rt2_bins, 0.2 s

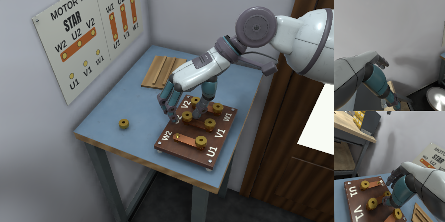R 707 -341 68, 16 13 -98, 75 62 21, 38, tips 24 25 154, 34 84 154, 8 83 154. L 825 151 330, 0 0 -100, -100 0 0, 119, tips 21 13 152, 30 -130 154, 6 -130 154. Base. Camera 518 105 570, 33 -62 -71, -90 -43 -4

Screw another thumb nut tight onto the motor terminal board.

0 119 133 128 128 128 128 186 127 130 127 128 128 128 128 128 128 128 128 128 128 128 128 0 128 128 128 128 128 128 128 128 128 128 128 128
